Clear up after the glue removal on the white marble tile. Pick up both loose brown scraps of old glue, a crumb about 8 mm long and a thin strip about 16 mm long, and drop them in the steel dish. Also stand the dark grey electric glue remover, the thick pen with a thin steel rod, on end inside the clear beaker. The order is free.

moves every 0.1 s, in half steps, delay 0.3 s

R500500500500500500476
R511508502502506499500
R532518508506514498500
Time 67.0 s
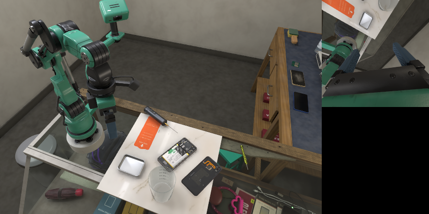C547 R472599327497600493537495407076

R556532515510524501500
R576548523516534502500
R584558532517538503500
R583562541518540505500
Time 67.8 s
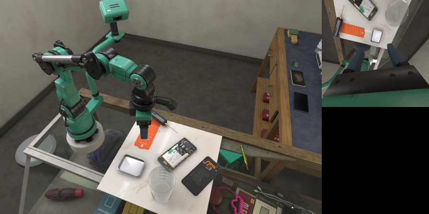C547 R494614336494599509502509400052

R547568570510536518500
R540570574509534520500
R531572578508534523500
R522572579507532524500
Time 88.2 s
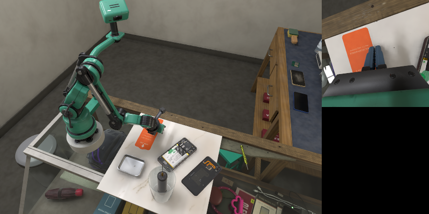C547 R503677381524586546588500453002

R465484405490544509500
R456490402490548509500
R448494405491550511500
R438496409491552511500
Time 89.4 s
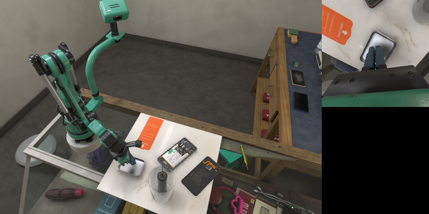C547 R478673340530595509531500405002

R500516500497500499512
R500512500
hold
hold
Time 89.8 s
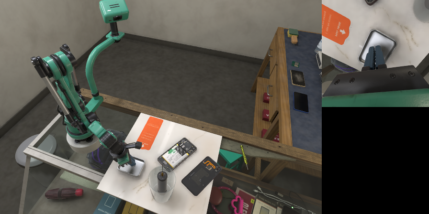C547 R478674340529595509530500405002

hold
hold
hold
hold
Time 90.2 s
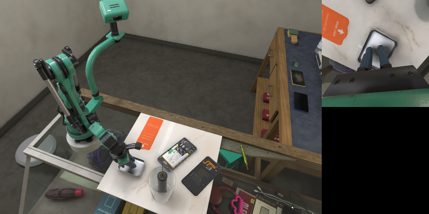C547 R478675340530595509530499405014

R500484500
R501464497501500502540
R496442493501500502540
R491426490500500500540
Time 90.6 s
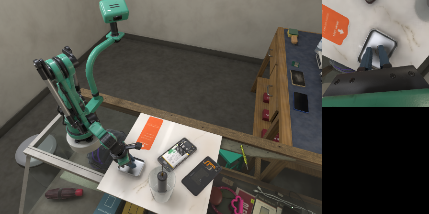C547 R478675340530595509530499405014

R484422491499500498540
R481426496499500498533
R481444501
R485462503
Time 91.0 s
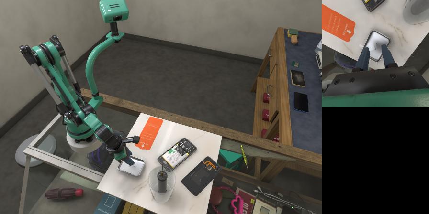C547 R477662338529595509530500405038

R492482503
hold
R500500500
hold
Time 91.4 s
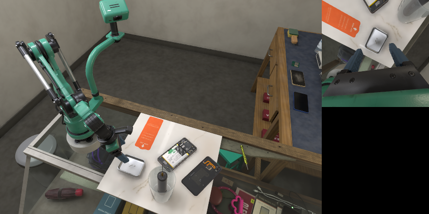C547 R473651338529595509530499405060

hold
hold
hold
hold
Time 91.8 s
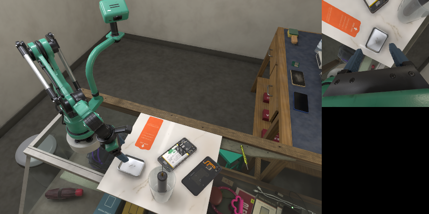C547 R473651338530595509530499405060

hold
hold
hold
hold
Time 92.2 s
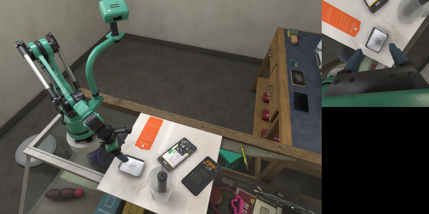C547 R473651338530595509530499405060

hold
hold
hold
hold
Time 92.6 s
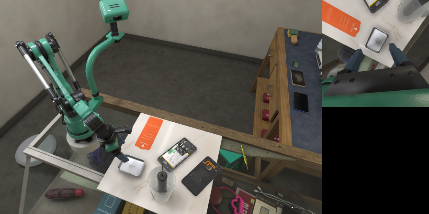C547 R473651338530595509530499405060

hold
hold
hold
hold
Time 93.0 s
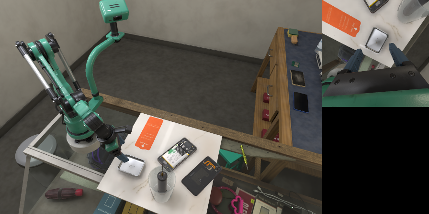C547 R473651338530595509530499405060

done
